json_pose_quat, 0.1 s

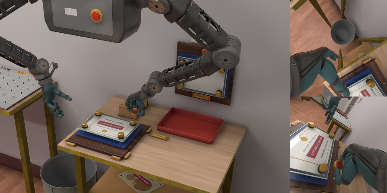R 192 -74 81, 0 0 -100, 27 96 0, 17, tips 17 25 107, 17 67 108, 6 45 63, -11 43 55. L 89 240 94, 0 -87 -50, 0 -50 87, 96, tips 15 12 123, 24 -106 124, 6 -106 125, -10 -41 66. Base. Camera -1231 -764 1025, 80 36 -47, 42 -91 1
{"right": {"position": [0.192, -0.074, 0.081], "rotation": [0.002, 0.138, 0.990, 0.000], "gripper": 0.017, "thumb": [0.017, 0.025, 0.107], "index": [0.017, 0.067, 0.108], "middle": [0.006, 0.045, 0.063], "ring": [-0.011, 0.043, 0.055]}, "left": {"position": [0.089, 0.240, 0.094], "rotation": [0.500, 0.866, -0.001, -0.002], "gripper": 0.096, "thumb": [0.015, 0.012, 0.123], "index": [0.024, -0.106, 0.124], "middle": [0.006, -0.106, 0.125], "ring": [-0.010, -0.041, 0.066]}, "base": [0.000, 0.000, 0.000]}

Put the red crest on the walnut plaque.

{"right": {"position": [0.207, -0.021, 0.068], "rotation": [0.002, 0.051, 0.999, 0.000], "gripper": 0.001, "thumb": [0.018, 0.030, 0.105], "index": [0.018, 0.061, 0.105], "middle": [0.006, 0.046, 0.063]}, "left": {"position": [0.089, 0.241, 0.094], "index": [0.024, -0.106, 0.125], "ring": [-0.010, -0.040, 0.065]}}
